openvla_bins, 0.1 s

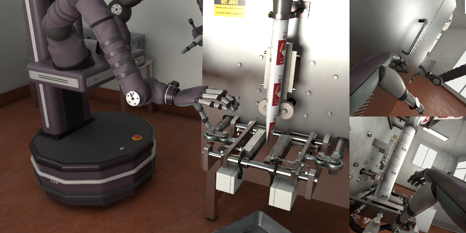R 144 -3 1173, 75 65 12, 53 -50 -68, 114, tips 15 -25 137, 21 109 140, 4 109 140, -13 110 136, -28 111 118. L 88 -280 1567, -50 57 -65, -76 6 64, 114, tips 15 24 137, 21 -109 141, 4 -109 141, -13 -110 136, -28 -111 118. Camera 1078, -2 -91 -40

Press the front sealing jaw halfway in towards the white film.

116 119 125 131 125 130 255 128 128 128 128 128 128 128 128 128 128 128 128 128 128 128 128 128 128 128 128 128 255 128 128 128 128 128 128 128 128 128 128 128 128 128 128 128
